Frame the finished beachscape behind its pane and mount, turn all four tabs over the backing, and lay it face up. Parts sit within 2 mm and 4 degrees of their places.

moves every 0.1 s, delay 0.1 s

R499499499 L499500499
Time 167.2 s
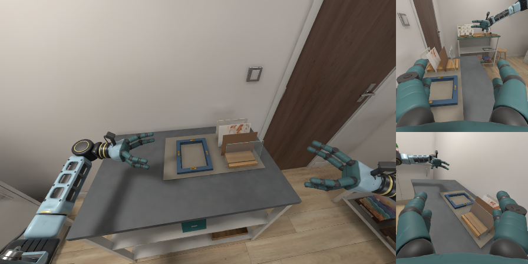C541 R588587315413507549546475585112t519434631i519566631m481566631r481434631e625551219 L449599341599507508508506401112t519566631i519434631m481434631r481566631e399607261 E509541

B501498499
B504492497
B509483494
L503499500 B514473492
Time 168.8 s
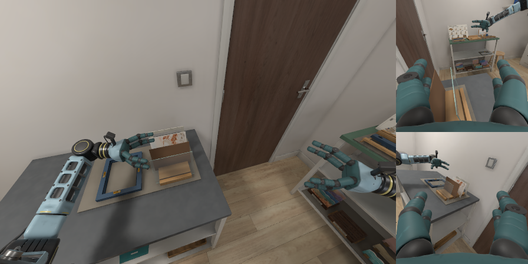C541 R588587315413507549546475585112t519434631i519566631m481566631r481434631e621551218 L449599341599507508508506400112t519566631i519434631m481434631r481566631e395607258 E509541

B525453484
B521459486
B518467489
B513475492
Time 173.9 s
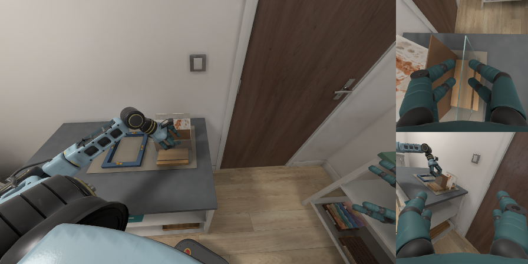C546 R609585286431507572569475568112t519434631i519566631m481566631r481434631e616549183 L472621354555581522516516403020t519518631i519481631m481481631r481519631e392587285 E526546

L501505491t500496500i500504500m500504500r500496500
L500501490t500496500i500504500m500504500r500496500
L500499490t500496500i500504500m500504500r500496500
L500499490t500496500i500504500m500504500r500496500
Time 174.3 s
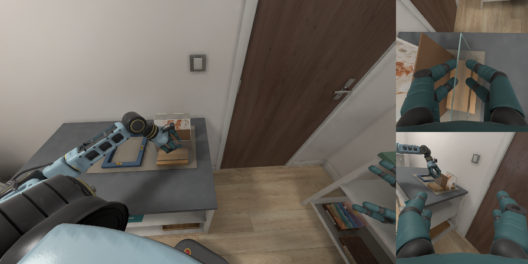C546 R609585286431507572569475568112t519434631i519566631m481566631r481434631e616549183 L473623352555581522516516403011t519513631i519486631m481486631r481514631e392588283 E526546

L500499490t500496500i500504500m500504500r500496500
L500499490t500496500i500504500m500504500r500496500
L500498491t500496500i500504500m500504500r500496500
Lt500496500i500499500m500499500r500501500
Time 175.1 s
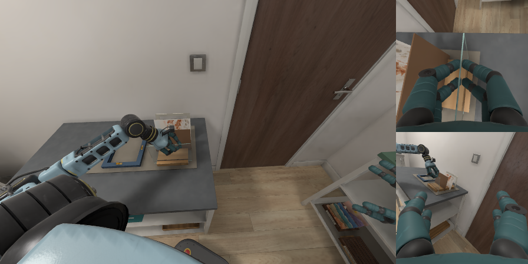C546 R609585286431507572569475568112t519434631i519566631m481566631r481434631e616549183 L473623348555581522516516403000t519506630i519493630m481493630r481506629e391589280 E526546

L499498499m500527483r500475484
L498490499t500483490
L496481499
L489476499
L479476498500499500500
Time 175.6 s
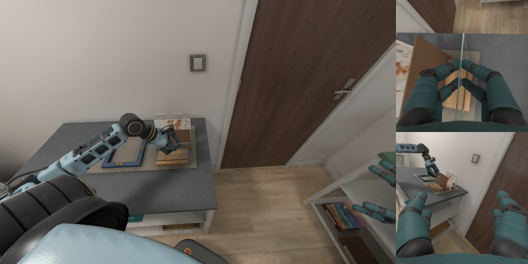C546 R609585286431507572569475568112t519434631i519566631m481566631r481434631e616549183 L472620347555581522516516403000t519505629i519493630m481493630r481505629e391588280 E526546

L464483497
L450491496
L438497496
L430499495
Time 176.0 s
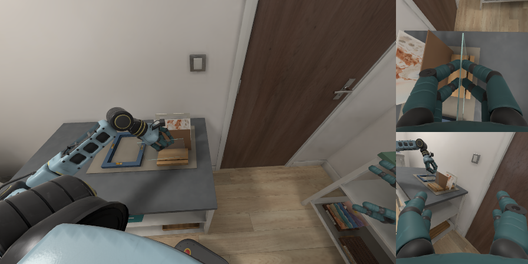C546 R609585286431507572569475568112t519434631i519566631m481566631r481434631e616549183 L463614347555580522516516403000t519505629i519493630m481494630r481505629e390589274 E526546

L426500495500499501500
L427500496500496501500
L436501498501490501500
L449501499501483502500
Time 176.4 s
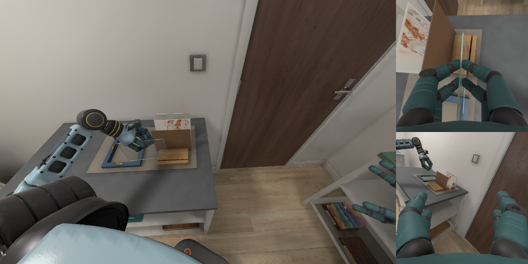C546 R609585286431507572569474568112t519434631i519566631m481566631r481434631e616549184 L441614346555580523518516403000t519505629i519493630m481494630r481505629e390592263 E526546

L461501500502478502500e504504475
L470500502502475502500
L475500503503474502500
L476500505503474502500
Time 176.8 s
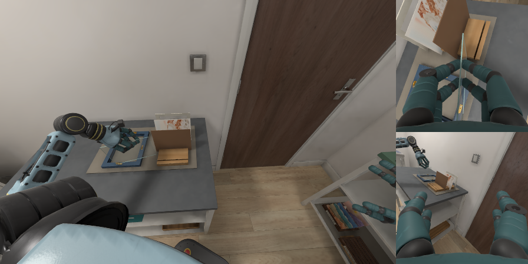C546 R609585286431507572569475568112t519434631i519566631m481566631r481434631e616549184 L427614347548580535537518409000t519505629i519493630m481494630r481505629e392594255 E526546

L477500507503474502500
L476500510503475502500
L476500514503475502500
L475501518503475502500
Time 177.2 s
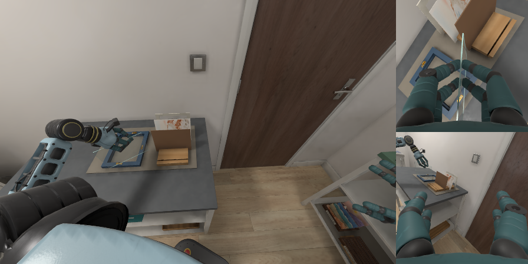C546 R609585286431507572569474568112t519434631i519566631m481566631r481434631e616549184 L418614350532580551564522426000t519505629i519493630m481494630r481505629e394596250 E526546

L475501522503474502500
L475501524503474502500
L474500526503474502500
L474500527503475502500
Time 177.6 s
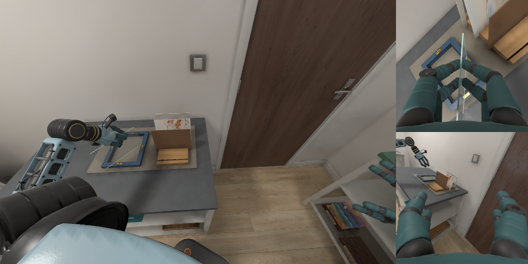C546 R609585286431507572569475568112t519434631i519566631m481566631r481434631e616549184 L409615357515579560581525447000t519505629i519493630m481494630r481505629e395597253 E526546

L474500528503475502500
L473500528503475502500
L473500528503474503500e499499526
L472500528503474503500e499498527
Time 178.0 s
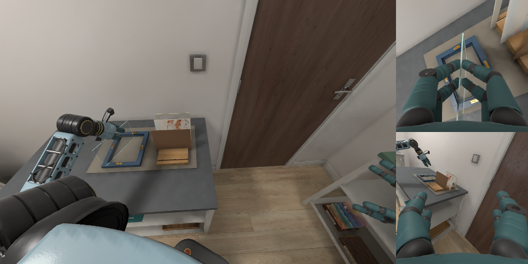C546 R609585286431507572569475568112t519434631i519566631m481566631r481434631e616549184 L402615365499577563591527469000t519505629i519493630m481494630r481505629e395598259 E526546

L472500528504474503500e500497529
L474499526504476502500
L481499518503483502500
L489499509501490501500
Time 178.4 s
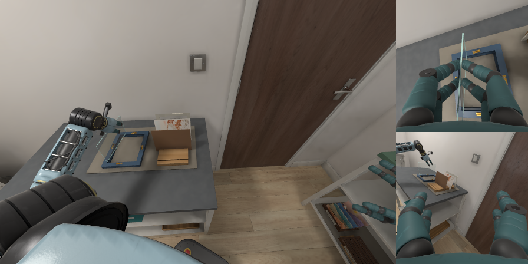C546 R609585286431507572569475568112t519434631i519566631m481566631r481434631e616549184 L393616375479575563595530497000t519505629i519493630m481494630r481505629e395598268 E526546

hold
hold
hold
hold
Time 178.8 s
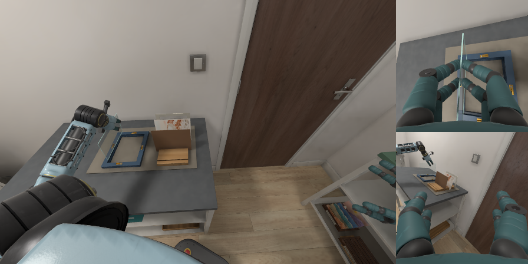C546 R609585286431507572569475568112t519434631i519566631m481566631r481434631e616549183 L390616377473574561595531505000t519505629i519493630m481494630r481505629e395597271 E526546

L500505500499499502500t500484491m500526483
L500511501499497504500
L500515500499496505500
L499515499499496505500
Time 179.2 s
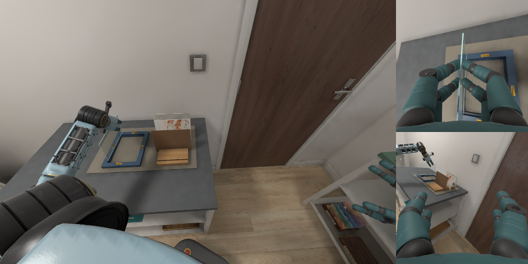C546 R609585286431507572569475568112t519434631i519566631m481566631r481434631e616549183 L390618377469574560594534507000t519505629i519493630m481494630r481505629e396598272 E526546

L499512498499496504500
L499507498500497503500
L500504497499498503500
L501503498499498503500
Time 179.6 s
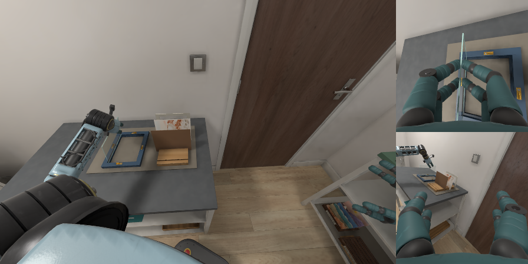C546 R609585286431507572569475568112t519434631i519566631m481566631r481434631e616549183 L389622377464573558592538510000t519505629i519493630m481494630r481505629e396598272 E526546

L500503500497499502500
L500504502496499501500
L499504503
L498503502
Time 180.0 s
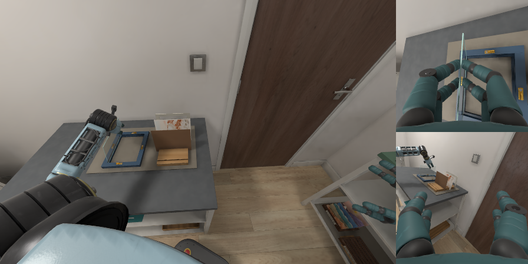C546 R609585286431507572569475568112t519434631i519566631m481566631r481434631e616549183 L389623378462574555591540510000t519505629i519493630m481494630r481505629e396598274 E526546

L498502501499499500500
L497500500
Le498497502
hold
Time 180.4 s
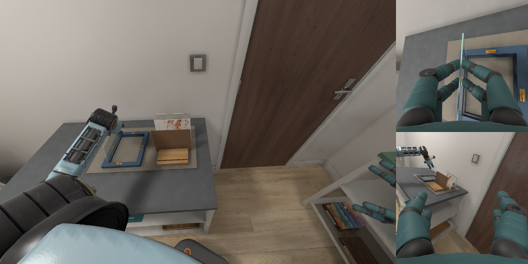C546 R609585286431507572569475568112t519434631i519566631m481566631r481434631e616549183 L389624378461575554591540511000t519505629i519493630m481494630r481505629e396598275 E526546

hold
Lr500474483
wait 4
L499499499
hold
L499499498
hold
hold
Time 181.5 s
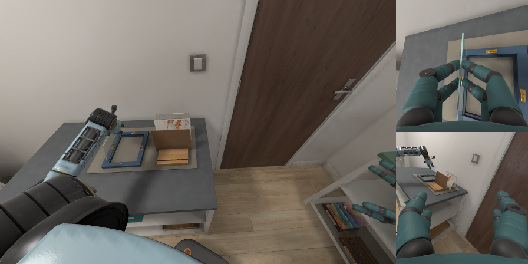C546 R609585286431507572569475568112t519434631i519566631m481566631r481434631e616549183 L389623378461575554591540511000t519505629i519493630m481494630r481506629e396597275 E526546

hold
L500500499t500488494i500521487m500520488r500480488
L502500499500500501500t500496498i500508497m500507497r500493497
L503500499500500502500t500501500i500499500m500499500r500501500
L504501500t500503500i500497500m500497500r500503500
L507501500500500500500t500504500i500495500m500495500r500505500
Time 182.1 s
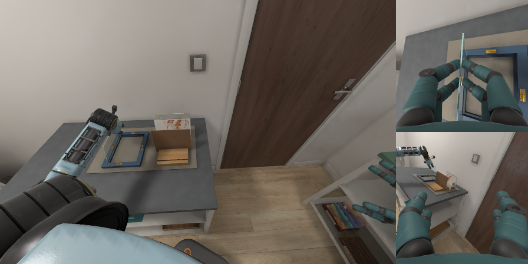C546 R609585286431507572569475568112t519434631i519566631m481566631r481434631e616549183 L389624378460574554591540511000t519506630i519492630m481492630r481507630e396597275 E526546

L512501500500500497500t500518500i500482500m500482500r500519500
L519501500500500494500t500525501i500476501m500475501r500525501
L525503500500500493500m500480501r500521501
L528509501501500494500
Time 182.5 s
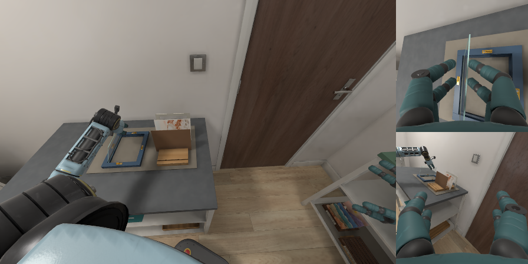C546 R609585286431507572569475568112t519434631i519566631m481566631r481434631e616549183 L394624378462576554592538511037t519527631i519474631m481474631r481526630e397598276 E526546

L529517501m500495500e507506504
L526526501
L522532500
L518535500
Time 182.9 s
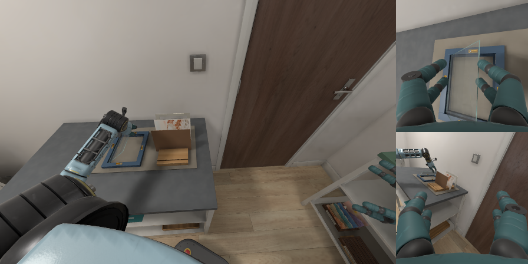C546 R609585286431507572569475568112t519434631i519566631m481566631r481434631e616549183 L403630379465576554593534511051t519533631i519467631m481467631r481534631e400601277 E526546

L515535500
L511530500
L508523499500501500500
L507514499
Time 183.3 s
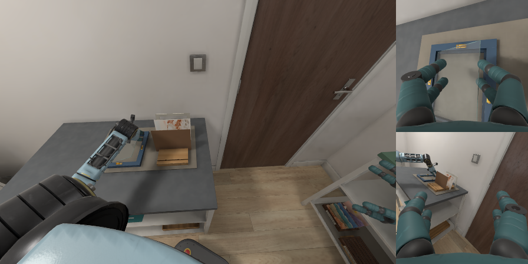C546 R609585286431507572569475568112t519434631i519566631m481566631r481434631e616549183 L407640379465577554593534511051t519533631i519466631m481466631r481534631e403603276 E526546

L509507499
L511502500e502501504
L512499500
L510497500
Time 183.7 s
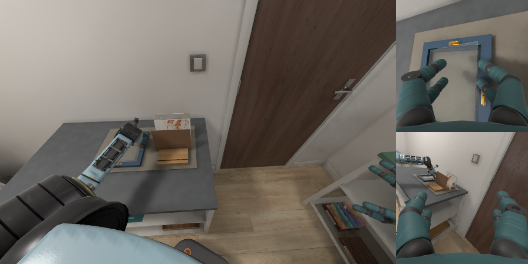C546 R609585286431507572569475568112t519434631i519566631m481566631r481434631e616549183 L410643379466577554593534511051t519533631i519466631m481466631r481534631e404605277 E526546

L507493500
L502484499
L499475499
L498477499
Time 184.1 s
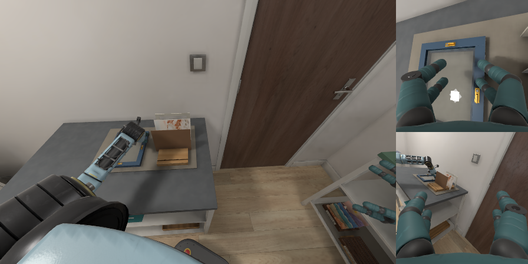C546 R609585286431507572569475568112t519434631i519566631m481566631r481434631e616549183 L413640379466577554593534511051t519533631i519466631m481466631r481534631e404604278 E526546

hold
hold
hold
hold
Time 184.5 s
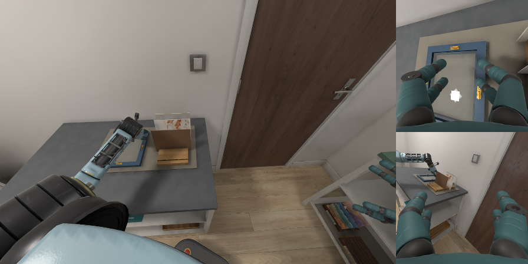C546 R609585286431507572569475568112t519434631i519566631m481566631r481434631e616549183 L412636379466577554593534511051t519533631i519466631m481466631r481534631e404604278 E526546

hold
L503483501498507500500t500489500i500511500m500511500r500488500
L508467504495515501500t500495500i500508499m500508499r500492499e487484510
L513456506493521501500i500504500m500504500r500497500e484478516
L517455508492523501500t500496500i500505500m500505500r500495500
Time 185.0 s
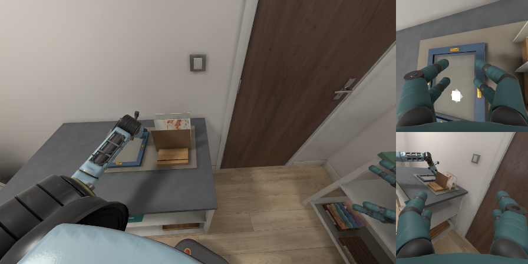C546 R609585286431507572569475568112t519434631i519566631m481566631r481434631e616549183 L413632380469577555594535504038t519527631i519472631m481472631r481527631e402602279 E526546

L521458510492524501500
L524461511492524501500
L527465512492524501500t500494499i500510498m500510498r500491498
L529469514493524501500t500488496i500520493m500520493r500482494
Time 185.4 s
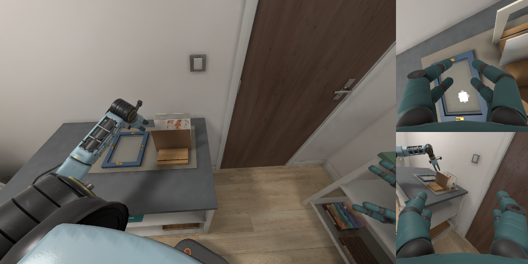C546 R609585286431507572569475568112t519434631i519566631m481566631r481434631e616549183 L420619383482582554591535477031t519523631i519477631m481476631r481523631e399595287 E526546

L532473515493524501500t500500501i500499500m500499500r500501500
L534477516493524501500r500506502
L536480516492524501500t500506502
L537484517492524501500t500503500
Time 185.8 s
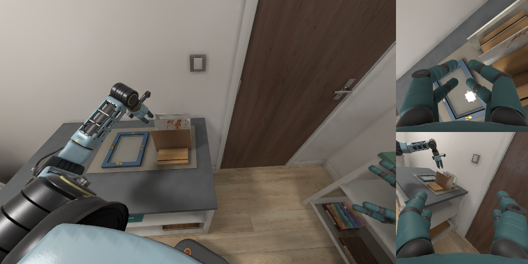C546 R609585286431507572569475568112t519434631i519566631m481566631r481434631e616549183 L431610388494586550581534451021t519520631i519483630m481483630r481518630e400588296 E526546

L537487517492524501500
L538491518493524501500
L538494518493524501500
L538497517493525501500
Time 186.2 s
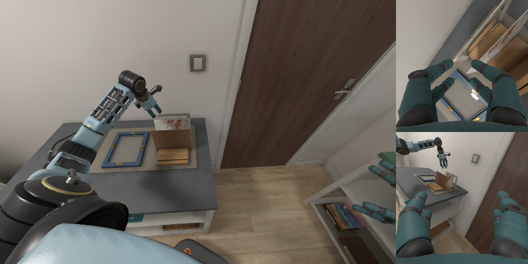C546 R609585286431507572569475568112t519434631i519566631m481566631r481434631e616549183 L443605393505591542564529429029t519523631i519478631m481478631r481522631e407584307 E526546

L538499517493525501500
L537502516493524501500
L535505516493524501500
L533508515493524501500
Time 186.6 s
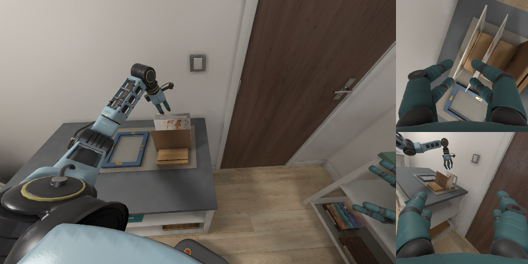C546 R609585285431507572569475568112t519434631i519566631m481566631r481434631e616549183 L457605399515594530539522410029t519523631i519478631m481478631r481522631e421581318 E526546

L530511514493524501500
L527512512493523501500
L518509508496516501500
L510505504498509501500
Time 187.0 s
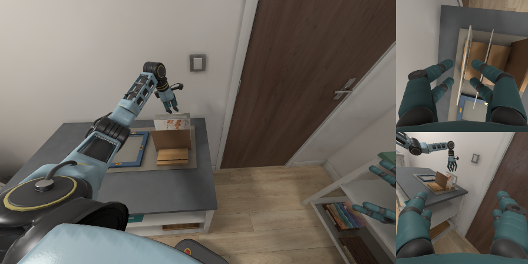C546 R609585285431507572569475568112t519434631i519566631m481566631r481434631e616549183 L466609403519596518516515403029t519523631i519478631m481478631r481522631e431576323 E526546

hold
hold
hold
hold
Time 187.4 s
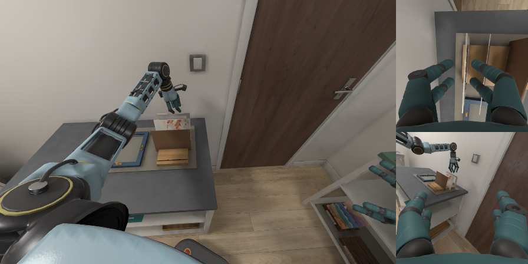C546 R609585285431507572569475568112t519434631i519566631m481566631r481434631e616549183 L469610404520597515508513401029t519523631i519478631m481478631r481522631e435574325 E526546

L501507498t500495500i500504500m500504500r500495500
L503515498
L504520497i500504500m500504500r500495500
L504522498t500495500i500504500m500504500r500495500
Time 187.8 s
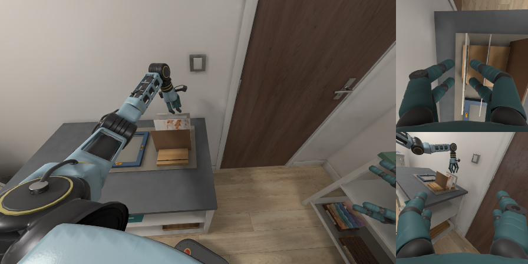C546 R609585285431507572569475568112t519434631i519566631m481566631r481434631e616549183 L469613404520597515508514401022t519519631i519481631m481480631r481519631e435576324 E526546

L504521498i500504500m500504500r500495500
L504520498t500496500i500504500m500504500r500495500
L503514499t500495500i500504500m500504500r500495500
Li500504500m500504500r500495500
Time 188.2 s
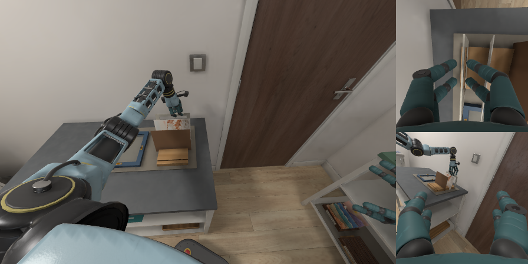C546 R609585285431507572569475568112t519434631i519566631m481566631r481434631e616549183 L471619404520597515508513401014t519515631i519484631m481484631r481514631e435578324 E526546

Lt500495500i500504500m500504500r500495500
L499500499t500495500i500504500m500504500r500495500
Lt500495500i500504500m500504500r500495500
Lt500495500i500504500m500504500r500496500
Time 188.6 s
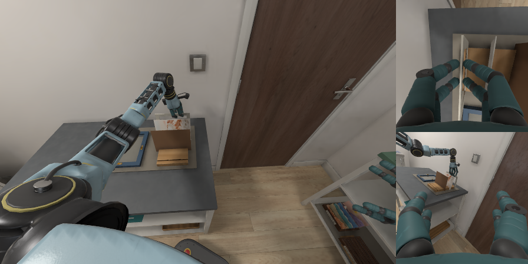C546 R609585285431507572569475568112t519434631i519566631m481566631r481434631e616549183 L471621404520597515508513401003t519508631i519489631m481489631r481508631e436579324 E526546

Lt500499500i500501500m500500501r500499500
Lt500493496i500512495m500511495r500488494
Lt500486491i500523487m500523487r500477486
Lt500481488i500530480m500530480r500471479
